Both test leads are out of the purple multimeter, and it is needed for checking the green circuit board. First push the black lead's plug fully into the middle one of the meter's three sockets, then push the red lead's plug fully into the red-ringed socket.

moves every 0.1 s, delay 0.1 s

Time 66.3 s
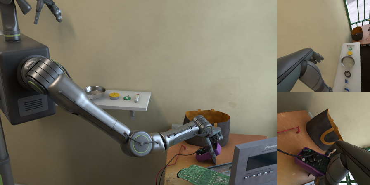C523 R596706557542591499521491597049t519509648i518597649m508554575r488550567l474550561e498657490 L372560655500600500420500440114t518513647i525376648m505376649r485375645l467377622e268525650

R500499498501478500500
R499498499501483500500
R499498499501489500500
hold
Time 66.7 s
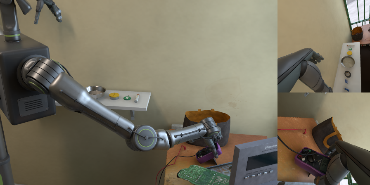C523 R596706557541591509499491600049t519509648i518597649m508554575r488550567l474550561e503651491 L373560655500600500420500440114t518513647i525376648m505376649r485375645l467377622e268525650

hold
hold
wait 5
R499498500
hold
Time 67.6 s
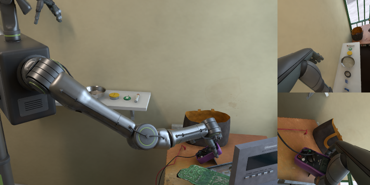C523 R597706558540591510496491599049t519509648i519597649m508554575r488550567l474550561e504649492 L373560655500600500420500440114t518513647i525376648m505376649r485375645l467377622e267525650

hold
R499498498t500508500i500492500
R498497497t501500500i500499500
R496492496t500499500i500501500
R493486496t500499500
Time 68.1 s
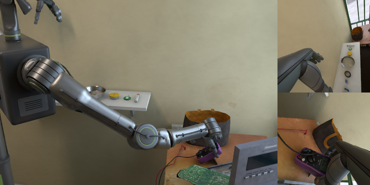C523 R597706557541591510496491599050t519508648i518598649m508554575r488550567l474550561e504649492 L373560655500600500420500440114t518513647i525376648m505376649r485375645l467377622e267525650

R490479496t500499500i500501500
R488475497t499504500i499498500m500498514r500498512l501497510
R487476498502505500500t500509500i500493500m500498512r500498510l501497509
R486480498504510499500t500513500i501488500m500499506r500499505l501499504
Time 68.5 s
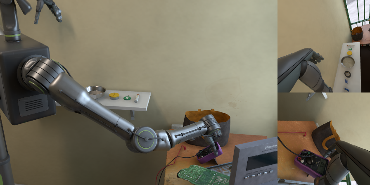C523 R594700556541591510496491599051t519507648i518599649m508553577r488550569l474549562e503651487 L373560655500600500420500440114t518513647i525376648m505376649r485375645l467377622e267525650

R485485498506515499500t500514499i501487499m500500496r500500497l501501497
R484489499508518498500t499500500i499500500m500500503r500500502l500500502
R483492500508520498500t499499500i499501500l500499504
R483495501509521498500t499501501i499499501
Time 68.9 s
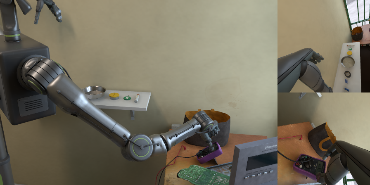C523 R591696556542590509507487599031t518521647i519587649m508552583r488548574l475548566e497657481 L373560655500600500420500440114t518513647i525376648m505376649r485375645l467377622e268525650

R483497501509521498500t500504500r500500502
R484499501509521498500t500505500i500495500
R484501501509521498500t500506500i500494500
R485502501509521498500i500494500
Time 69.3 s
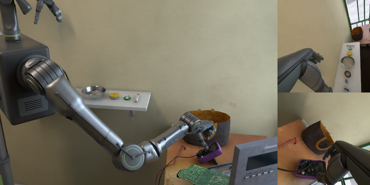C523 R585694556546589507531477592030t518521648i518586650m508551589r488548579l475547571e489665477 L373560655500600500420500440114t518513647i525376648m505376649r485375645l467377622e268525650

R485503502508521498500t500504500i500494500
R485502502508521498500t500504500i500494500
R485503502508521498500t500505500i500494500
R486503502508521497500i500494500
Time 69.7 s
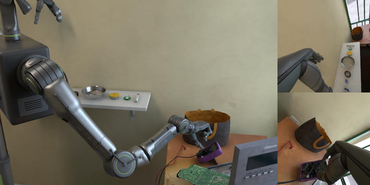C523 R581695556548587504550468580021t518527648i518579650m508552589r488548579l475547571e481672478 L373560655500600500420500440114t518513647i525376648m505376649r485375645l467377622e268525650

R486504501508521497500t500505500i500493500
R486505501508521497500t500505500i500493500
R486506501508521498500t500505500i501493500
R487507501508521498500t500505500i501493500
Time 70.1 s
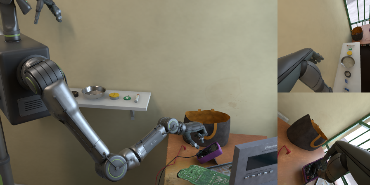C523 R577696557551586501566460564011t518532648i518571650m508552589r488548579l475547571e472678482 L372560655500600500420500440114t518513647i525376648m505376649r485375645l467377622e268525649

R488508502508521498500t500505500i501493500
R488509502508521497500t500505500i501493500
R490513501508521498500t500505500
R492515501508521498500t500506500
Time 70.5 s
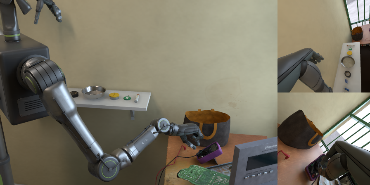C523 R574699557552585498576455546003t518538648i519565650m508552589r488548579l475547571e464683489 L372560655500600500420500440114t518513647i525376648m505376649r485375645l467377622e268525649

R495517501507517498500t500506500
R499519501505513498500t500506500
R502519500t500506500
R505517499t500506499
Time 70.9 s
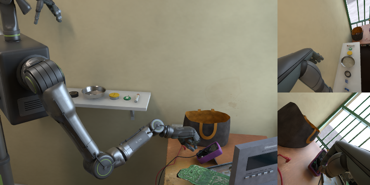C523 R571704558553585494583450524000t518545648i520561649m508552589r488548579l475547571e458685496 L372560655500600500420500440114t518513647i525376648m505376649r485375645l467377622e268525650

R504511499t500505498i500496499m500500499r500500499
Rt500505498m500500497r500500497l500500497
Ri501494499m500500496r500500496l501500497
Rm500500496
